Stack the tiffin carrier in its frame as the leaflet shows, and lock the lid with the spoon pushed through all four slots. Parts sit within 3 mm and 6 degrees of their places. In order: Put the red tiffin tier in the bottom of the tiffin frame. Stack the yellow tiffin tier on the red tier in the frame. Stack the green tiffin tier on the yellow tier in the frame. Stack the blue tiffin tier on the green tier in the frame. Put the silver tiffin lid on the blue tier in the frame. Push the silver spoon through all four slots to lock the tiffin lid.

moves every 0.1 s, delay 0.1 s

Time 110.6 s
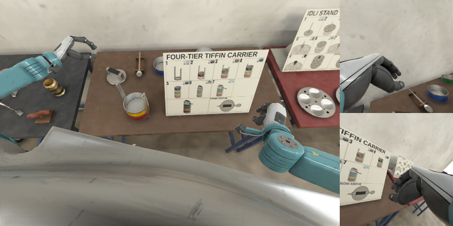C564 R581620311506591541563465569013t515533624i521561625m505560625e625572234 L421611380568562538503550414019t515470625i521437626m504437625e383565282

B529491430
B527492435
B524493441
B521494448
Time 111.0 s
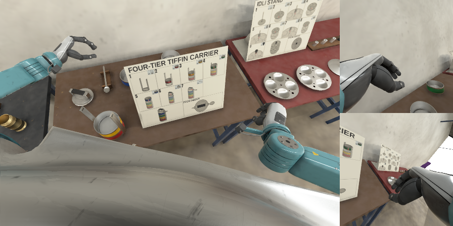C564 R581620311506591541563465570013t515533624i521561625m505560625e625572234 L421611380568562538503550414019t515470625i521437626m504437625e382565281

B518495457
B515496465
B512497473
B508499483
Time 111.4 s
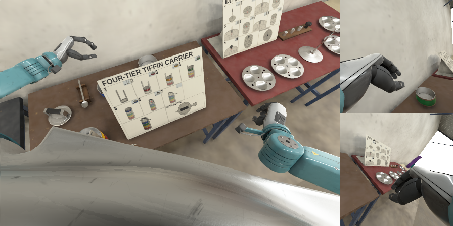C564 R581620311506591541563465570013t515533624i521561625m505560625e624572236 L421611380568562538503550414019t515470625i521437626m504437625e380565277

B503500492
hold
hold
hold
